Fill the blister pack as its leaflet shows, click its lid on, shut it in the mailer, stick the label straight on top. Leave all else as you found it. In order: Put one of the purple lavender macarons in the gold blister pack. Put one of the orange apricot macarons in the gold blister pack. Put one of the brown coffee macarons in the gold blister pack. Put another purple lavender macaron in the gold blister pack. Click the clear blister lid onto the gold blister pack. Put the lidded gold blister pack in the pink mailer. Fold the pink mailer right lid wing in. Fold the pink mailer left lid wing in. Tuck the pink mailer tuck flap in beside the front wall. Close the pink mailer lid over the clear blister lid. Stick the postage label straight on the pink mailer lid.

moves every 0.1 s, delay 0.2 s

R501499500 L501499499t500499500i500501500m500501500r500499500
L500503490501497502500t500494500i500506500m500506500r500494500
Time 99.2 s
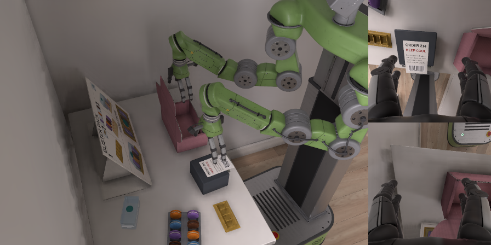C546 R495773563500600500545500411126t518426647i518574647m482574647r482426647e565738547 L523759468500600500455500589126t518574647i518426647m482426647r482574647e595724459

L497510474501492504500t500488500i500512500m500512500r500488500
L492514461502487505500t500488500i500512500m500512500r500488500
L488512454503484506500t500491500i500511500m500511500r500489500e498517482
L485508453504483506500t500494500i500511500m500511500r500489500e497508481
L485504456505483505500t500495500i500511500m500511500r500489500e495502481
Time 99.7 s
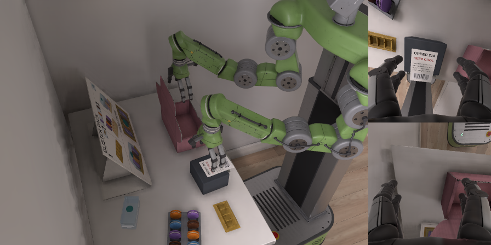C546 R495773563500600500545500411126t518426647i518574647m482574647r482426647e565738547 L521763457495600502444495582107t518562647i518438647m482438647r482562647e595730455

L486500459506483504500t500495500i500511500m500511500r500489500e492499481
Re499499500 L488498462506483502500t500494500i500511500m500511500r500489500e489500481
L490497465506483501500t500492500i500511500m500511500r500489500
L491497467506483501500t500492500i500511500m500511500r500489500
L494498470506483500500t500491500i500512500m500512500r500488500
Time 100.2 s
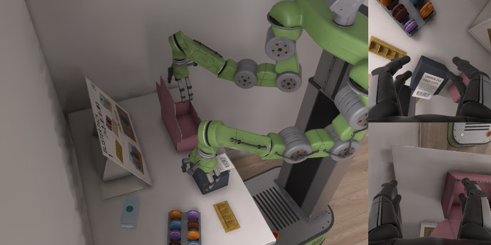C546 R495773563500600500545500411126t518426647i518574647m482574647r482426647e565738547 L513765436488599509422485561082t518553647i518454647m482454647r482546647e592731445

L496499474506483500500t500491500i500505500m500505500r500495500
L497501477507484499500t500491500i500505500m500505500r500495500
L498504479507484499500t500490500i500504500m500504500r500496500
L499509482507483498500t500497499i500506499m500506499r500494499
L499513486507483498500t500487497i500522494m500522494r500478494
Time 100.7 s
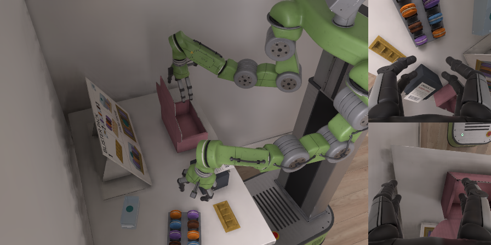C546 R495773563500600500545500411126t518426647i518574647m482574647r482426647e565738547 L509765422485597517408480533057t518539647i518466647m482466647r482535647e587731436

L499517489506484498500t500496500i500501500m500501500r500499500
L500521492506485498500t500490499i500509498m500509498r500491498
L501517495505489498500t500502501i500489502m500489502r500511502
L501508498r500507501
L501501499i500492502m500492502
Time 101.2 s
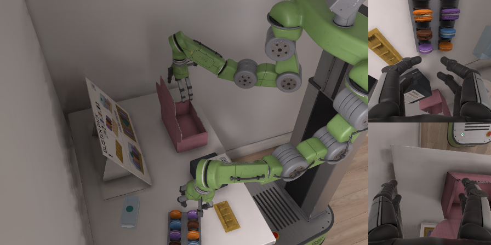C546 R495773563500600500545500411126t518426647i518574647m482574647r482426647e565738547 L509773416483596524402482503035t518528646i518477645m482477645r482523645e586736431

hold
hold
L501499500
hold
L502498500
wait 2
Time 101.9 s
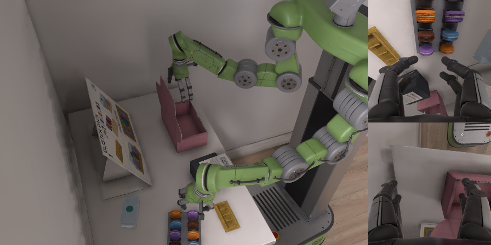C546 R495773563500600500545500411126t518426647i518574647m482574647r482426647e565738547 L508774416483596525402483501046t518531646i518469647m482469647r482531646e586738430

L501500500
L501504502500499500500
L501509504
L501514505
L501517505
L501517503
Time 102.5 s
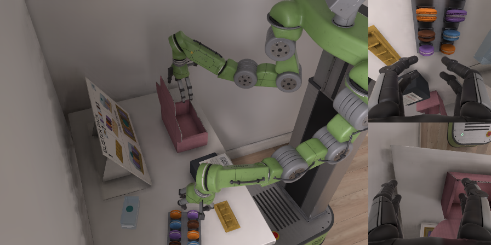C546 R495773563500600500545500411126t518426647i518574647m482574647r482426647e565738547 L509776416483596524402483500046t518531646i518469647m482469647r482531646e587739431

L501516501
L501514500
L502512500
L502509500
L501507500
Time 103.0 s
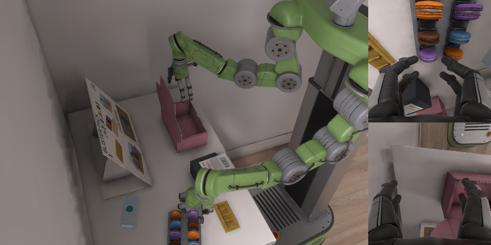C546 R495773563500600500545500411126t518426647i518574647m482574647r482426647e565738547 L508784418483596524401483500046t518531646i518469647m482469647r482531646e588744432

hold
L501500500
hold
Lt500496501i500505500m500505500r500496501
hold
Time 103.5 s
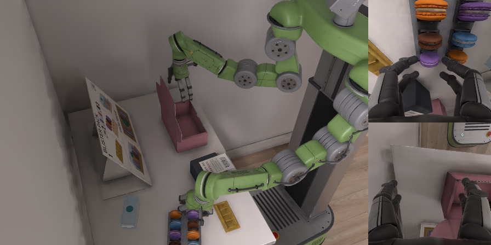C546 R495773563500600500545500411126t518426647i518574647m482574647r482426647e565738547 L508787418483596524402483500046t518531646i518469647m482469647r482531646e588745432

Lt500496500r500496500
Lt500496499i500507499m500507499r500494499
Lt500492498i500512497m500511497r500489497
Lt500493498i500510497
Lt500494499i500508498m500505499r500495499
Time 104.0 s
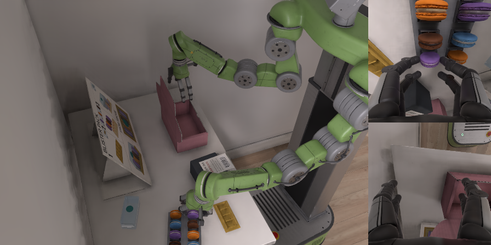C546 R495773563500600500545500411126t518426647i518574647m482574647r482426647e565738547 L509787418483596524402483500037t518527647i518474647m482476646r482525646e588745432

Lt500496499i500505499m500499501r500501501
Lt500497499i500504499m500496501r500504501
L501489500i500503499m500495501r500505501
L501470500t500498500
L501457501500497501500i500503500m500497501
L501456504502492503500i500503500r500502501
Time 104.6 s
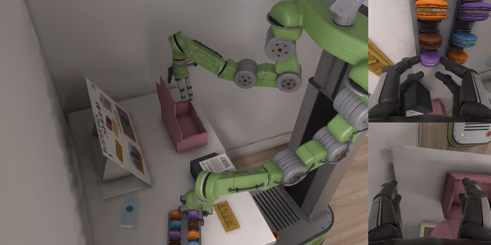C546 R495773563500600500545500411126t518426647i518574647m482574647r482426647e565738547 L509786418483596524402483500036t518526647i518474647m482480645r482521646e588745432

L505461510503487505500i500502500
L511466516504484506500m500499500
L519472522505483506500
L526477527505482505500
L534488528505483501500
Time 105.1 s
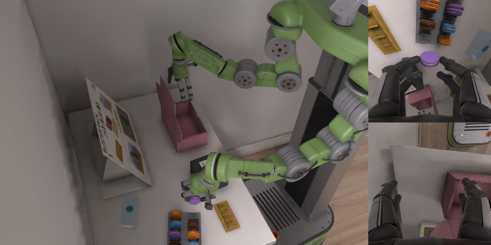C546 R495773563500600500545500411126t518426647i518574647m482574647r482426647e565737547 L510766422473593524404476483037t518527647i518473647m482477646r482524647e591741434

L540502524505487495500t500499499
L538517512504493488500
R501499499 L528528496502500483500
L519532486500505482500
L515530485499507484500r500501500
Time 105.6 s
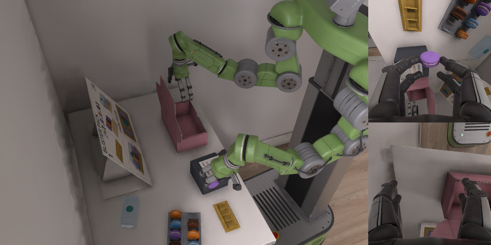C546 R495773563500600500545500411126t518426647i518574647m482574647r482426647e565737547 L526763433469592522411480458037t518527647i518473647m482476646r482524647e606747442

Re500501500 L512521489498506489500e501480499
L508509495
hold
Lt500498500
Li500503499r500499500
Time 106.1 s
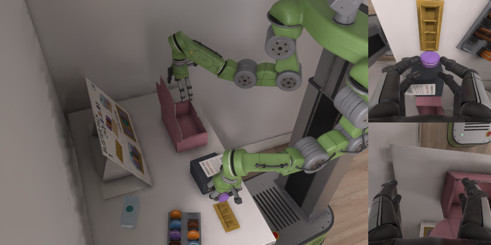C546 R495773563500600500545500411126t518426647i518574647m482574647r482426647e565737547 L534775428492597523406500466037t518527646i518473647m482476646r482525647e607739441

L501502499
L502507498
L503512497
L503515498
L503517499
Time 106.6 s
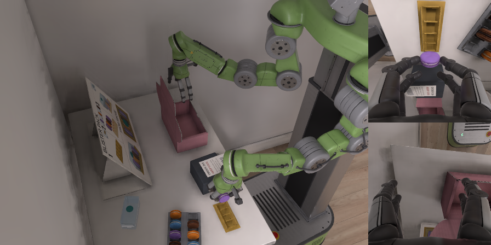C546 R495773563500600500545500411126t518426647i518574647m482574647r482426647e565738547 L534776427492597523406500466037t518527647i518474647m482476646r482524647e607740441

L502516499500501501500r500501500
L501513499
L501510500i500502500
L501508500
L502508500
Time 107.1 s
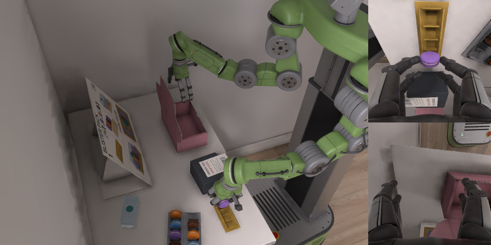C546 R495773563500600500545500411126t518426647i518574647m482574647r482426647e565738547 L535784427492597523406500467037t518527647i518474647m482476646r482525647e608745441

L501506500t500499500i500502500
Lt500500499i500501500
Lt500501500i500499500m500499500r500501500
Lt500502500m500498500r500502500
Lt500503500i500498499m500497500r500503500
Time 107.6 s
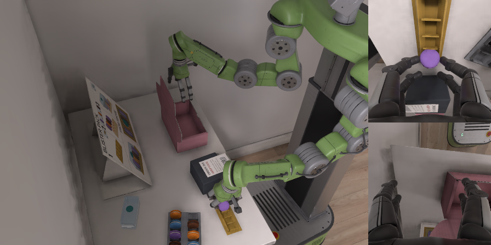C546 R495773563500600500545500411126t518426647i518574647m482574647r482426647e565738547 L535788427492597523406500467038t518527647i518473647m482476646r482525647e609747441

Lt500503500i500497499m500496500r500504500
Lt500505500i500494500m500492500r500507500
Li500495500
hold
hold
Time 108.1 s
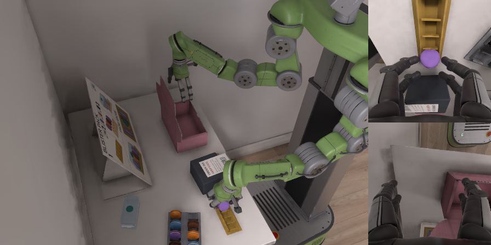C546 R495773563500600500545500411126t518426647i518574647m482574647r482426647e565738547 L535788427492597523406500467045t518531647i518470647m482472646r482529647e609747442

hold
hold
L501500501494500498500t500498500i500503500m500502500r500497500
L500502502488500495500t500494499i500508499m500508499r500492499
L499503504485500494500t500498500i500502500m500502500r500498500
L499503504485500495500
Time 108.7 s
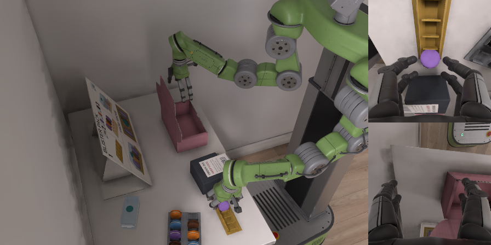C546 R495773563500600500545500411126t518426647i518574647m482574647r482426647e565738547 L535788427492598520406500467051t518534647i518467647m482467646r482533647e609747442

L499502503487500496500
L500502502489500496500r500502500
L501501501493499497500
L501500501497500499500m500499500
hold
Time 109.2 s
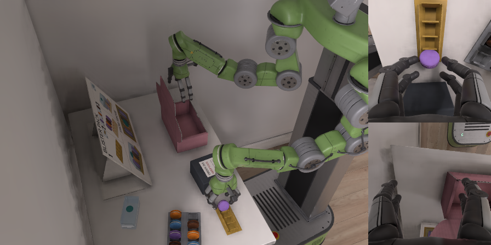C546 R495773563500600500545500411126t518426647i518574647m482574647r482426647e565738547 L534790428502600496406500466046t518531647i518469647m482469646r482531647e606746446

Lt500497500i500503500m500502500r500497500
Lt500495500i500505500m500504500r500495500
hold
Lt500498500
Lt500495498i500508498m500507498r500493498
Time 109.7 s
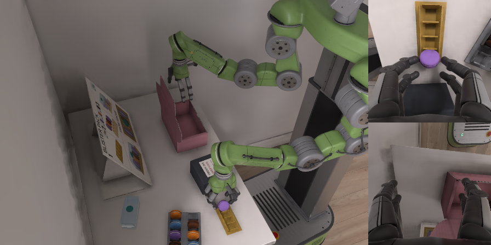C546 R495773563500600500545500411126t518426647i518574647m482574647r482426647e565738547 L534790428503600494406500466042t518529647i518471647m482470646r482530647e606745447

Lt500491497i500513496m500512497r500488496
Li500513496
Lt500491498m500508498r500492498
Lt500493499i500510498m500502500r500499501
Lt500495499i500507499m500497501r500503502
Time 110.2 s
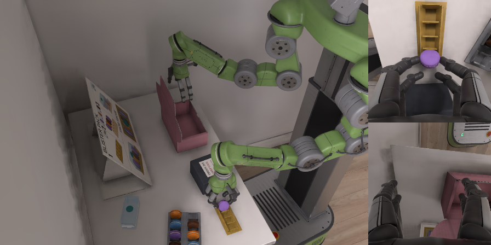C546 R495773563500600500545500411126t518426647i518574647m482574647r482426647e565738547 L534790428503600494406500466035t518526646i518475646m482482644r482518643e606745447

Lt500496499i500505499m500494502r500506502
Lt500498499i500504499m500493502r500506501
L500496501501500501500t500498500i500503500m500494502r500506502
L500492503502500501500t500498500r500504501
L500487504507500503500t500498500i500502500m500497501r500503501
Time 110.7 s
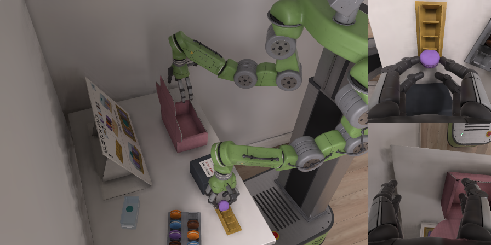C546 R495773563500600500545500411126t518426647i518574647m482574647r482426647e565738547 L534790428503600494406500466036t518526646i518474646m482479645r482520645e606745447

L500484503513500505500
L501481499517499506500r500502500
L503481495519500506500t500499500m500499500
L504481491519500506500i500502499m500499500
L505482488518500506500
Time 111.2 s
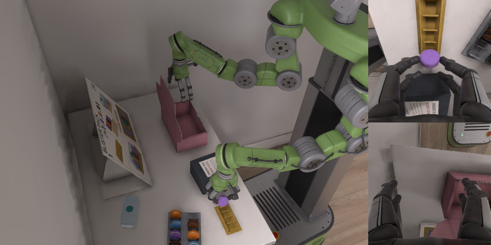C546 R495773563500600500545500411126t518426647i518574647m482574647r482426647e565738547 L534783430496600509406500466037t518526647i518473647m482475646r482524646e607744444

L505486489518500506500m500499500
L504491491516500506500
L503495493513500505500t500498499i500503500m500501500r500499500
L503497495510500504500t500497499i500504500m500502500r500498500
L503498497506500502500t500496499i500504499
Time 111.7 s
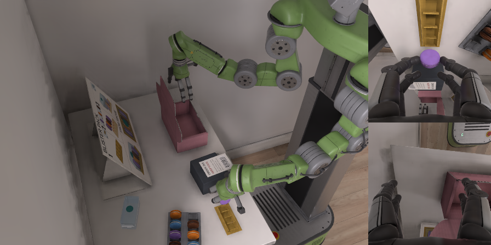C546 R495773563500600500545500411126t518426647i518574647m482574647r482426647e565738547 L535775426486591540406500466037t518527647i518473646m482474646r482526646e608742437

Li500505499r500498500
Lt500497500i500504499r500499500
Lt500498500i500503499
Lm500499500r500501500
hold
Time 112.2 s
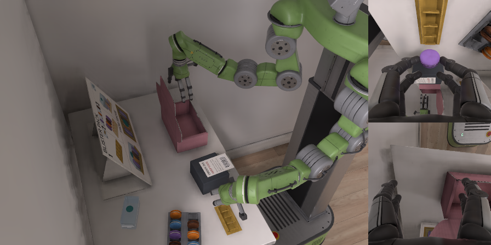C546 R495773563500600500545500411126t518426647i518574647m482574647r482426647e565738547 L535774424483586548406500466036t518526647i518474647m482476646r482523646e608742435

L501501500t500498499i500502500r500502500
L500509501m500499500
L500518502501500501500
L500521501t500499500
L501519500
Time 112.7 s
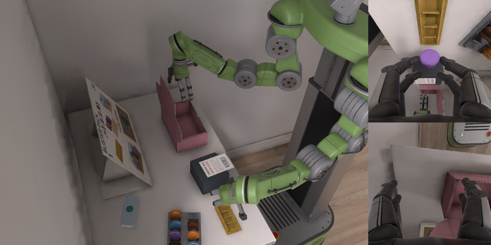C546 R495773563500600500545500411126t518426647i518574647m482574647r482426647e565738547 L535776425483586548406500466037t518526647i518473647m482475646r482525646e608743435

L501515500t500498500i500504499m500501500r500499500
L501512500i500503499
L501508500
L501506500t500499500i500502500m500499500
L501504500i500501500m500499500
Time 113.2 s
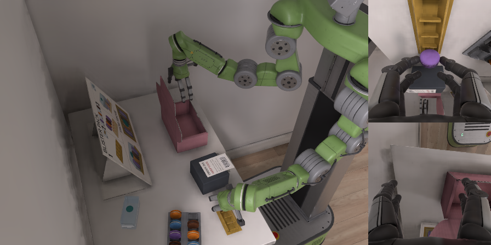C546 R495773563500600500545500411126t518426647i518574647m482574647r482426647e565738547 L535785425482585549406500466037t518527647i518473647m482475646r482525646e609749435

Lt500501500i500499500r500501500
Lt500502500i500499500m500498500r500502500
Lt500503500i500498500m500498500r500503500
Lt500503500i500497500m500497500r500504500
Lt500505500i500494500m500494500r500506500
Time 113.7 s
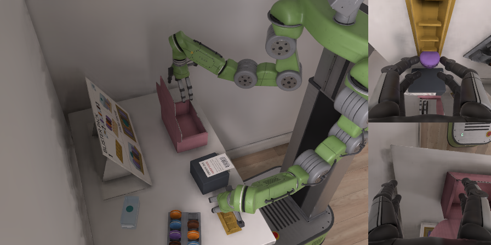C546 R495773563500600500545500411126t518426647i518574647m482574647r482426647e565738547 L535787425482585549406500466039t518528647i518472647m482474646r482525646e609750435

Li500495500m500494500r500506500
hold
hold
hold
hold
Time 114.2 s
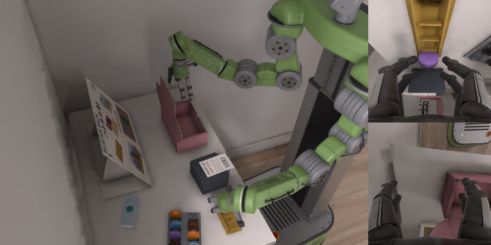C546 R495773563500600500545500411126t518426647i518574647m482574647r482426647e565738547 L535787425482585549406500466050t518533647i518467647m482467647r482532646e609750435

L501482500
L501466500498500500500t500499500i500501500
L497459499492501501500t500495499i500506499m500506499r500495500
L493463497487502501500t500498500i500502500m500502500r500499501
L490467494483502501500m500501500
L488473490482502501500t500501500r500501500
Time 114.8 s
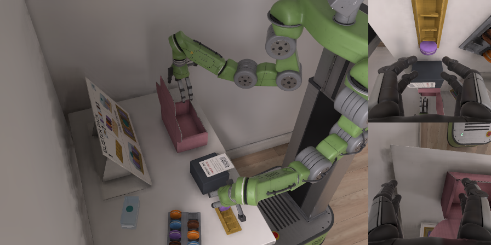C546 R495773563500600500545500411126t518426647i518574647m482574647r482426647e565738547 L534776424482588545406498466048t518532647i518468647m482468646r482532646e608744436

L486479487482502502500
L485483484482502502500
L484487482482503501500
L483490481482503501500
L483494479482503501500
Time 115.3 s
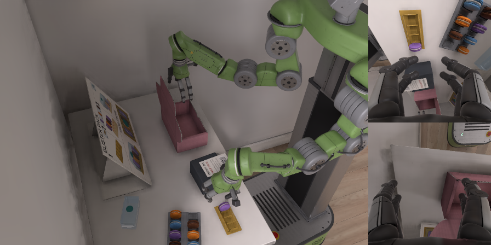C546 R495773563500600500545500411126t518426647i518574647m482574647r482426647e565738547 L528764418481597517405486472046t518531647i518469647m482469646r482531646e603736437

L483496477482503502500
L482499475482503502500
L483502475482503501500
L484505476482502501500
L485509477481503501500
